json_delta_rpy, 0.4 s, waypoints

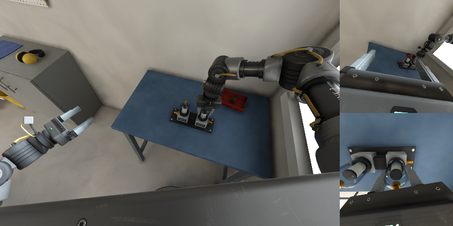R 535 -233 113, 0 0 -100, -20 -98 0, 52. L 458 304 283, 71 -70 -7, -67 -70 24, 110. Camera 120 -6 756, 56 -5 -83, -9 -100 0

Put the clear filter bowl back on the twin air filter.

{"right": {"position": {"x": 1.1, "y": -0.8, "z": -2.2}, "rotation": {"roll": 0.0, "pitch": 0.0, "yaw": -51.8}, "grip": 0.38}, "left": {"position": {"x": 0.8, "y": -0.8, "z": -0.4}, "rotation": {"roll": 0.0, "pitch": 0.1, "yaw": -0.1}}}
